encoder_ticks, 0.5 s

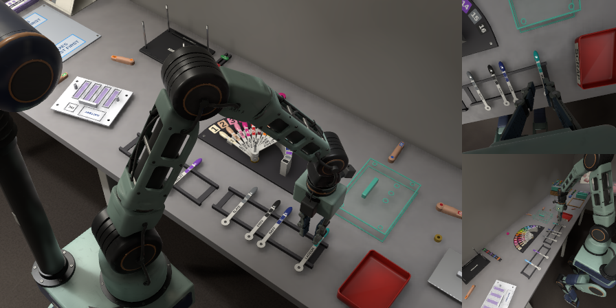R joints 15 21 -13 119 8 41 -40, 398 -181 87, 0 1 -100, 11 -99 -1, 23. Torso joints 310. Base. Camera -277 -563 1238, 47 45 -76, 69 -72 0
2223,2284,1901,3403,2138,2515,1594,23,310,0,0,2048

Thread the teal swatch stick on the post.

2244,2315,1905,3419,2145,2464,1563,23,310,0,0,2048
